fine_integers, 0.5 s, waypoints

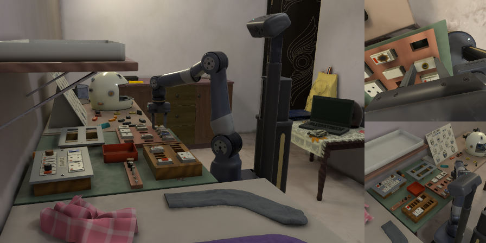R 313 -302 17, 0 1 -100, -100 -3 0, 48. Base. Camera 614 1330 462, -24 -94 -25, -97 25 1
31286,-30159,1672,-22504,21883,116,4823,0,0,0

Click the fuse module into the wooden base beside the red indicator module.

31207,-30145,2843,-22604,21779,116,3848,34,-15,3
